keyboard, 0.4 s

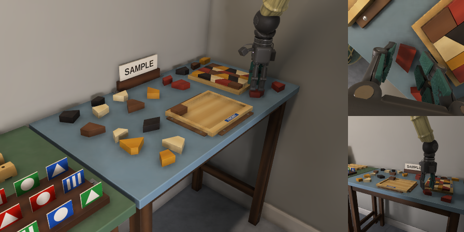R 326 476 1140, 0 100 0, 8 0 100, 48. Camera 530, 2 48 88, 100 -4 0

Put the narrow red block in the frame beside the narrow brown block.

> f15
